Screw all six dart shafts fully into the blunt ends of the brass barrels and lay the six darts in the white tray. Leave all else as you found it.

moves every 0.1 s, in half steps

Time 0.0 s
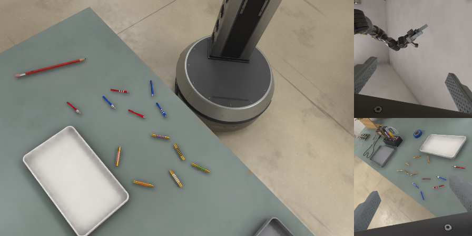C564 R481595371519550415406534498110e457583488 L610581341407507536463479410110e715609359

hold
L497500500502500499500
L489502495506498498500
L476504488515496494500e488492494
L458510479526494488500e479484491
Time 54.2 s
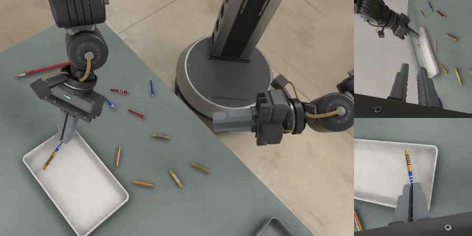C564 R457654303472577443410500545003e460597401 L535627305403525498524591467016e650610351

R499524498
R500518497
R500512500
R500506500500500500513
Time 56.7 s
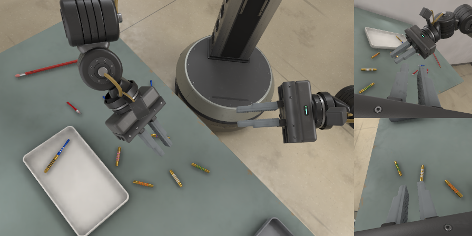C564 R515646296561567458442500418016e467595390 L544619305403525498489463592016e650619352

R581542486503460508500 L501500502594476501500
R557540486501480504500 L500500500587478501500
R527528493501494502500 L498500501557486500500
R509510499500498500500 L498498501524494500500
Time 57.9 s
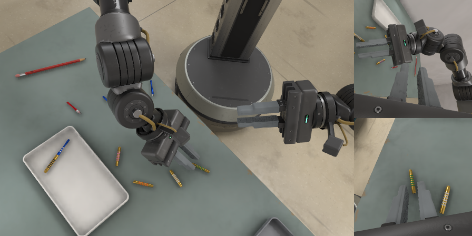C564 R530656293565570471459500409016e479598378 L545619305403525498478419555016e646621353

R518518494
R512510496
R505506496
R503504498500500500484
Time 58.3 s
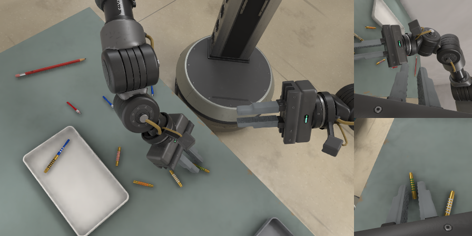C564 R532659292565570471459500409016e480599376 L544620305403525498478419555016e646620353

hold
hold
hold
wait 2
R500470500497500500500
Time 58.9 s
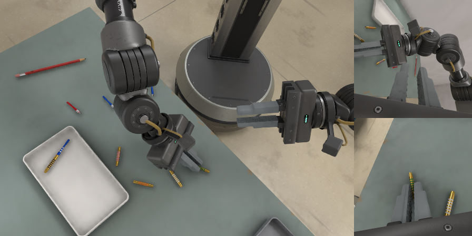C564 R533659292565570471459500409006e481599376 L544620305403525498478419555016e646620353

R498440501493496500500 L498502501
R490404507475486496500 L481514501
R476394518460476492500 L464528501
R449406532446470487500 L451538501
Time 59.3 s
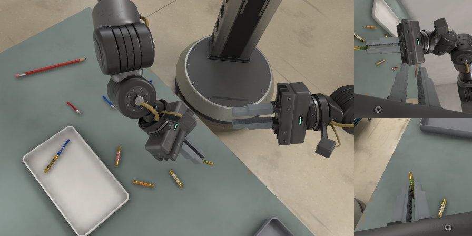C564 R531644293569564466466487407006e475594381 L542622305403525499478419555016e643620354

R431428545441466486500 L450538499
R433446558441466486500 L467524499
R456452562447468489500
R500460547463478493500e466510552 L502500499
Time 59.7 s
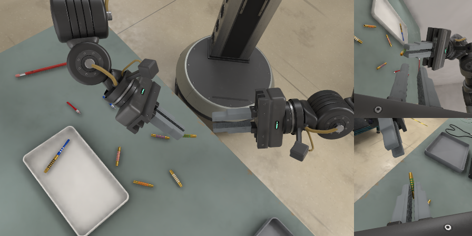C564 R519632303581544462484455412006e462597397 L534627305403525499478419555016e638618355

R539472523479488495500e485504521
R542486504493494497500
hold
R502500499
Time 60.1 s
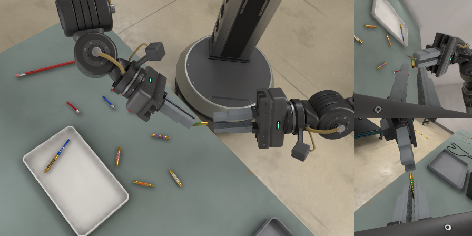C564 R525628305584539463488447416006e461597399 L535627305403525498478419555016e638618355

hold
hold
hold
R510498500
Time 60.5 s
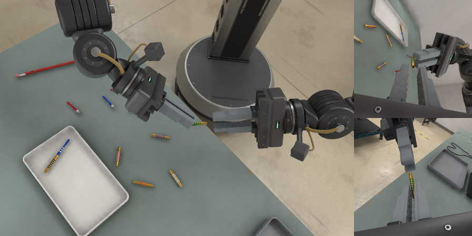C564 R524628305584539463488447416006e461597399 L535627305403525498478419555016e638618355

R518494501500502500500
R526492501
R528492502
R527492500
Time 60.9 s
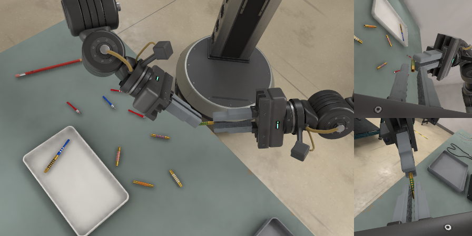C564 R528627306584539462487447416006e461597399 L535627305403525498478419555016e638618355

R523494501
R514496499
R508498501
R506498501
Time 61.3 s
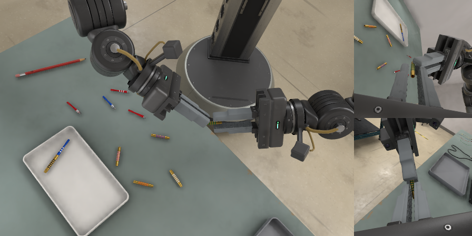C564 R532627306584539462487447416006e461597398 L535627305403525498478419555016e638618355

hold
hold
L501500502500500500484
hold
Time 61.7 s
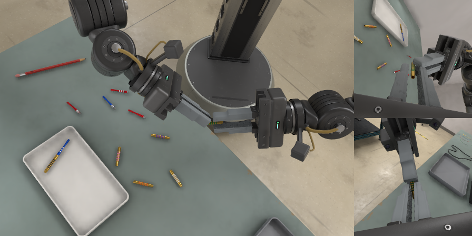C564 R532627306584539462487447416006e461597398 L535627305403525498478419555011e638618355

hold
hold
R500500500500502500500
hold
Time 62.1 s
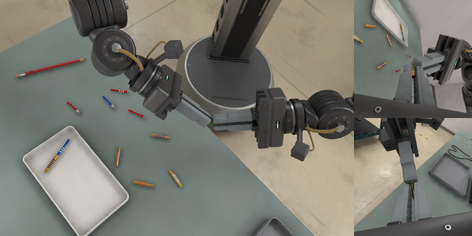C564 R532627306584539462487447416006e461597398 L535627305403525498478419555006e638618355

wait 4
R498500501
hold
hold
hold
R499500498500500500510
hold
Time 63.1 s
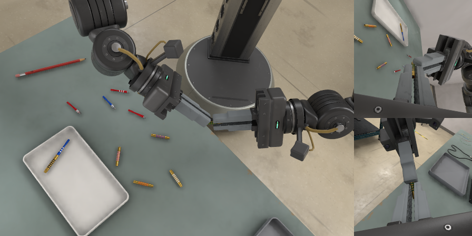C564 R532627306584539462487447416006e461597398 L535627305403525498478419555006e638618355

hold
hold
hold
hold
R487504502
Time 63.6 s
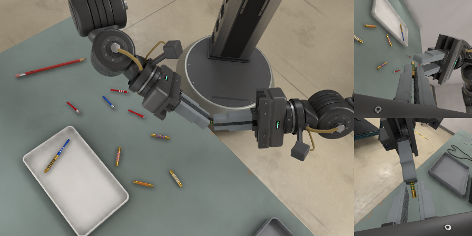C564 R532627306584539462487447416016e461597398 L535627305403525498478419555006e638618355

R461510501503500500500
R427522508515500504500
R401532520533500511500
R388538539548504515500 L500500500513496501500
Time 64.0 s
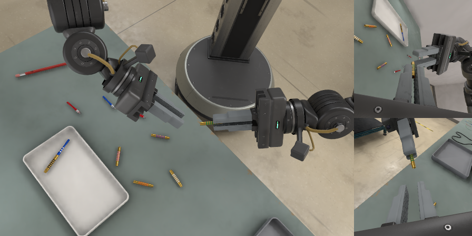C564 R517632308582547468488458410016e461595399 L535627305403525498478419554006e638618355

R388540554556510516500 L500498500534492500500
R391540567556518516500 L500498500553486501500
R392540573552530517500 L498496501560484501500
R398550574543538515500 L500502503560484501500
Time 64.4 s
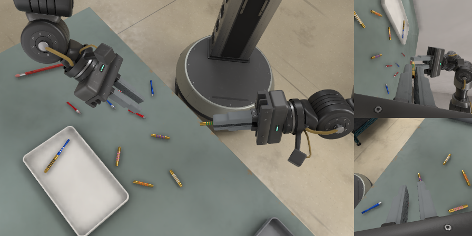C564 R496639320572565475476490403016e461588402 L535627305403525498475406522006e636618356

R410564570532540516500 L500500500560486501500
R445572550522532514500 L500500500547488500500
R489566518513520511500 L500498500527494500500
R518546497506510505500
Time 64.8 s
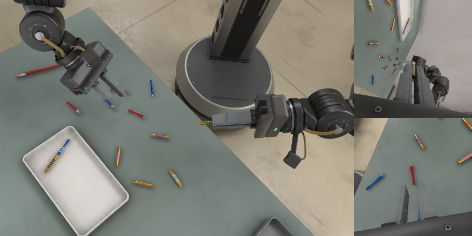C564 R487652328562573472459500409016e455591411 L534627306403525499475403494006e635618357

R517524493
R506506498
hold
hold
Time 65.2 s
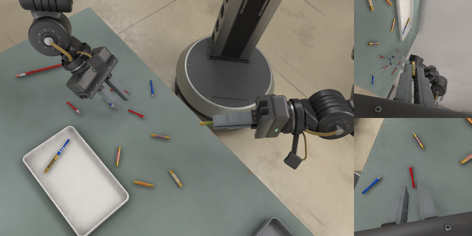C564 R488654327561574471458500409016e455593411 L534627305403525499475403495006e635618357

R509508496
R517518493
R521524492
R520522493
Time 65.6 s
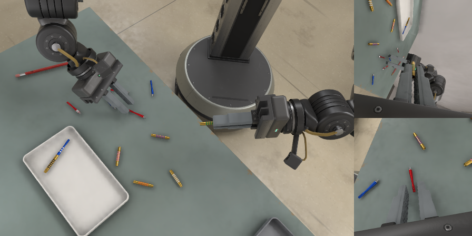C564 R491657326561574472458500409016e455594410 L535627305403525499475403495006e635618357

R517516493
R514512495
R508506497
R504504499500498500484
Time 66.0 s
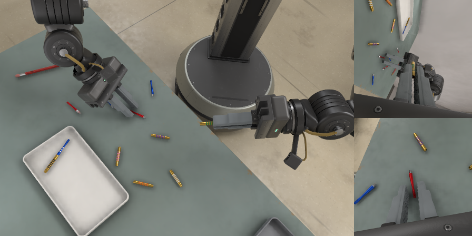C564 R493659325561574472458500409016e456595409 L535627305403525499475403495006e635618357

hold
hold
hold
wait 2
R500476500497500500500
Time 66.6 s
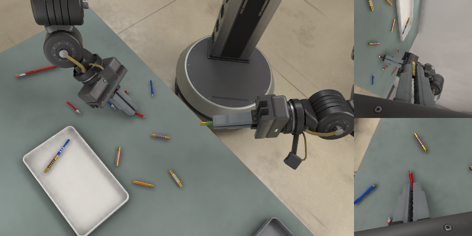C564 R493660325562574472459500409003e456595409 L535627305403525499475403495006e635618357

R502450499493500500500
R504420492476498500500
R509408481457496499500e480494551
R519410461440490496500e479506550
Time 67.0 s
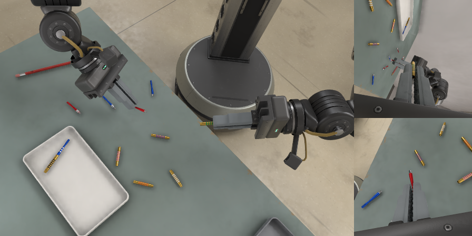C564 R494647323562569462460487409003e453593415 L535627305403525499475403495006e635617357

R530426446435486493500e488514528
R544448431437478491500
R556462427443470492500
R573470437450464496500
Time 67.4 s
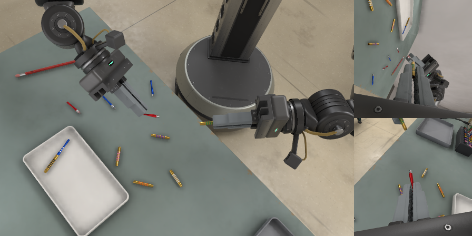C564 R502635312571547448471453417003e453596414 L535627305403525499475403495006e635617357

R586472455460464499500
R582476477473476500500
R566482492487488499500
R537488500
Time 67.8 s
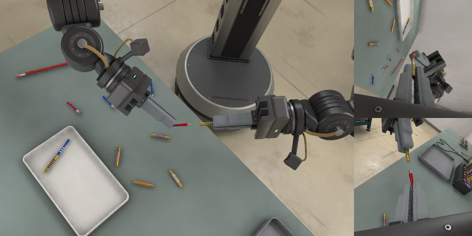C564 R517631306580537453484437424003e457597406 L535627305403525499475403494006e635617357

R516494501
hold
hold
hold
R504500499
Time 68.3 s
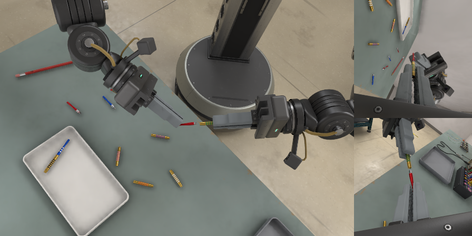C564 R519630306580537453485437424003e457597405 L535627305403525499475403495006e635617357

R507500500500502503500
hold
R503498500
R503498500
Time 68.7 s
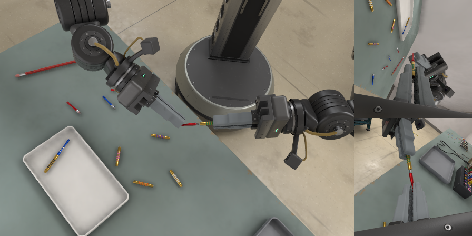C564 R520630306580537453485436424003e457597405 L535627305403525499475403495006e635617357

R504498499
R507498500
L500500500493502500500
R503498500504500499500 L500498500456510500500
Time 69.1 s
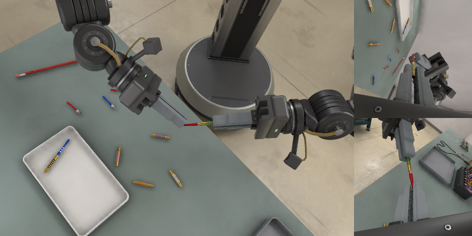C564 R520630305580538452485437424003e457597405 L535627305403525499475403498006e635617357

R501498502507498500500 L500498500413522499500
R503498500510496500500 L502500499386528499500
R503498500513496501500 L502498499378532499500
R503500500513496501500 L502500499378530499500
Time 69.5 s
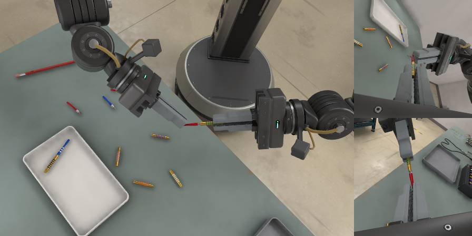C564 R521629305580541457486442419003e459595403 L535627305403525499481429568006e638618355

R501500502512498499500 L500498500380530498500
R500500500510498500500 L500500500378530499500
R500500500510498500500 L500498500378532499500
R502500499513496501500 L500500500378532499500
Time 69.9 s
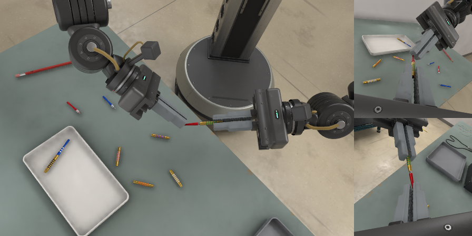C564 R520629305581544461488448416003e460594401 L535627305403525499499502600006e642617354

R503500500513496501500 L501500502377530498500
R502498499513498501500 L501498502378530499500
R500498500510498500500 L501498502380530498500
R500498500510498500500 L500498500380532498500
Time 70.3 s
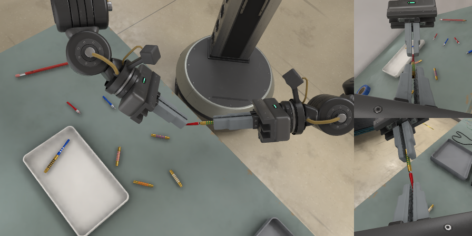C564 R521629305582547467490455411003e462592398 L535627305403525498517573566006e646614352

R500500500510498500500 L498500501380532498500
R502500499512498499500 L500500500378532499500
R502500499512498499500 L501500502380530498500
R502498499511496502500 L501500502380532498500
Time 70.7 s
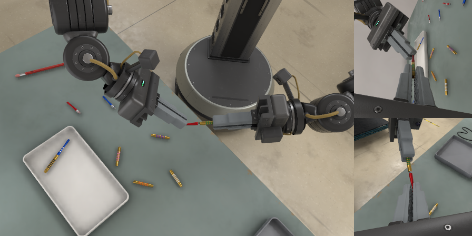C564 R521630305582549472491462408003e465590395 L535627305403525498525596489006e650610351

R502498499511498502500 L501500502378532499500
R500498500510498500500 L500500500378532499500
R500500500512498499500 L500500500380532498500
R500498500512496499500 L500500500379532497500e499462498
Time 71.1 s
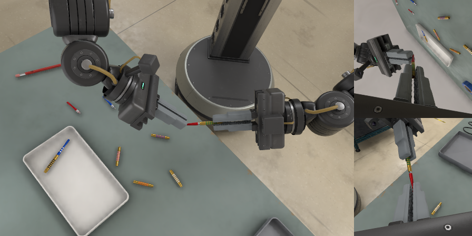C564 R521630305583552477493469405003e467588391 L535627305403525499516556418006e651605350

R500500500512496499500 L501500502380532498500
R502500499510498500500 L501500502380530498500
R502500499510498500500 L500500500380530498500
R500498500510498500500 L500500500380532498500
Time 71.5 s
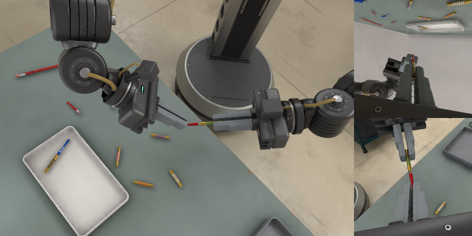C564 R521630305583553483495476403003e471586388 L535627305403525498496478403006e650599350

R500498500512496499500 L500500500380532498500
R500498500513498501500 L500500500380532498500
R502500499513498501500 L502500499378532499500
R503500500510498500500 L502500499380532498500
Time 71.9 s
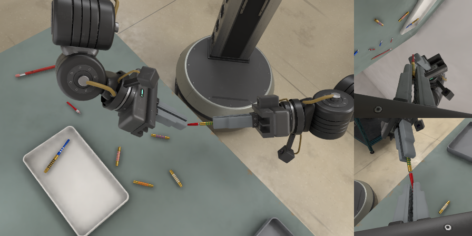C564 R521629305583554489497484401003e475583384 L535627305403525499479415451006e647595351

R500500500512496499500 L500500500380530498500
R500500500512496499500 L500500500380530498500
R500500500510496500500 L500500500387528498500
R501500502506498501500 L502500499424520498500
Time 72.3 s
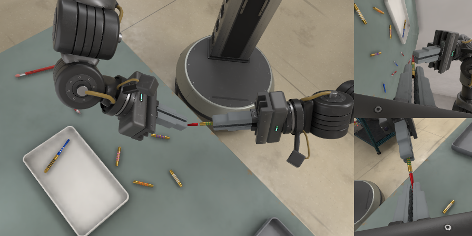C564 R521630305583555494499491400003e479582380 L535627305403525498475407528006e643592353

R501498502503500500500 L500498500467508499500
hold
hold
L500498500500500500500
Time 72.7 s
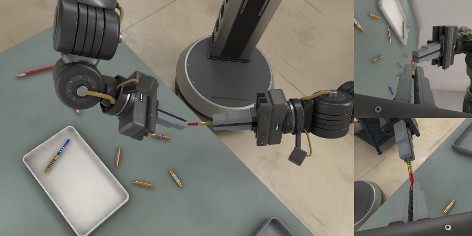C564 R521629305583555494499491400003e480582380 L535627305403525498476409535006e642591353

hold
L500500500
R500500500500500500510
R500500500500500500509
hold
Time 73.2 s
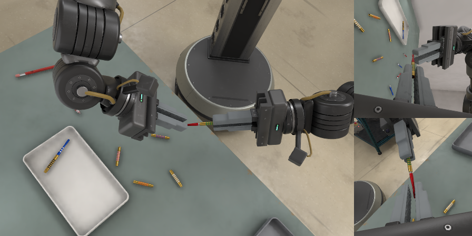C564 R521629305584555494499491400012e480582380 L535627305403525498476410535006e642592353

hold
R500502500
R502508499
R503510500
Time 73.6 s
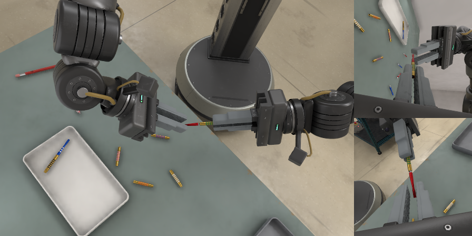C564 R521630305583555494499491400012e480582380 L535627305403525498476410535006e642591353

hold
hold
hold
R500500500500500500488
hold
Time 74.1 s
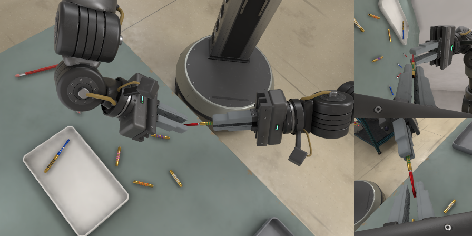C564 R521631305583555494499491400012e480583380 L535627305403525498476410535006e642591353

hold
hold
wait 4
L500498500500500500510
L500498500500500500507
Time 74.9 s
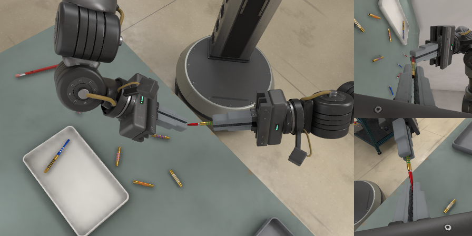C564 R521631305583555494499491400003e480583380 L535627305403525499476410535006e642591353

hold
hold
R500500500496500501500 L500500500523494501500
R500500500486502501500 L500500500567482501500
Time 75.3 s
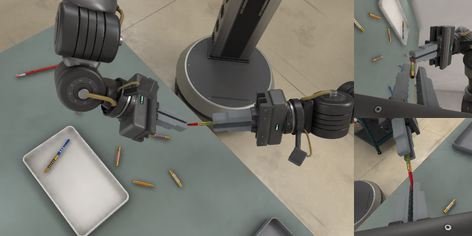C564 R521631305583555494499491400003e480583380 L534627305403525499476408531013e642592353

R500498500478506501500 L503500500604472501500
R501498502474508499500 L501500502620468502500
R501498502474508499500 L501500502620468502500
R500498500474506499500 L500500500620470502500
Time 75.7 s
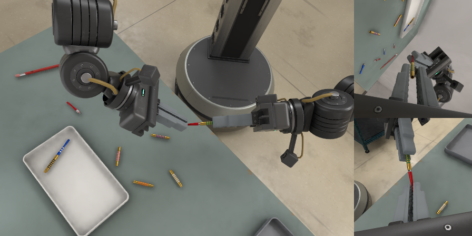C564 R521631305583553482495476403003e471586387 L535627305403525498478412457013e647594352

R499498498474506499500 L502498499622468501500
R500498500474506499500 L501500502622468501500
R501498502473506500500 L501498502620468502500
R501498502473508500500 L501500502620468502500
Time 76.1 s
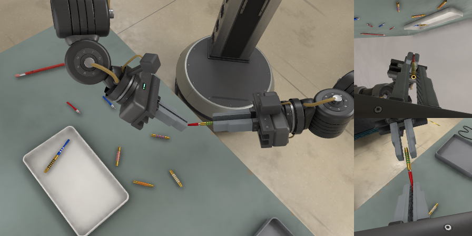C564 R521631305582549470491459409003e465591394 L535627305403525498494472404013e650598350

R500498500474508499500 L502500499622468501500
R500500500474506499500 L500500500620468502500
R500498500474506499500 L500500500620470502500
R500500500474506499500 L500500500620468502500
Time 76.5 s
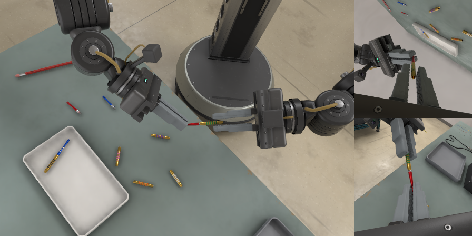C564 R521631305581542459487444418003e460595401 L535627305403525498514550415013e651604350

R500498500474506499500 L500500500622468501500
R500500500474506499500 L498500501622468501500
R500500500474506499500 L500498500620470502500
R500500500474508499500 L500500500620470502500
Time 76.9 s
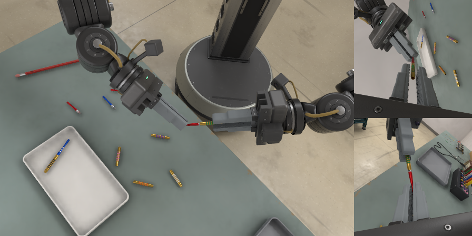C564 R521631305579534449484431429003e457600406 L534627305403525498525595482013e650610351

R500500500474508499500 L501500502620470502500
R501500502474506499500 L501498502619468500500
R501498502474506499500 L501498502619470500500
R500498500474506499500 L500498500620470502500
